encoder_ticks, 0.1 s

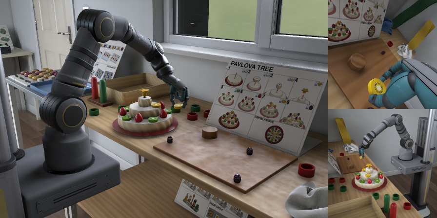R joints -4 24 11 95 -44 71 112, 507 -4 142, 0 0 -100, 20 -98 0, 18, tips 13 19 104, 13 61 105, 6 37 55. Torso joints 468. Base. Camera -300 -832 515, 63 71 -32, 75 -66 -1
1998,2316,2171,3128,1542,2854,3320,18,13,19,104,13,61,105,6,37,55,468,0,0,2048

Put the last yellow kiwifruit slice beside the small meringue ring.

1918,2336,2201,3073,1574,2967,3404,3,13,25,104,13,55,104,6,37,55,468,0,0,2048
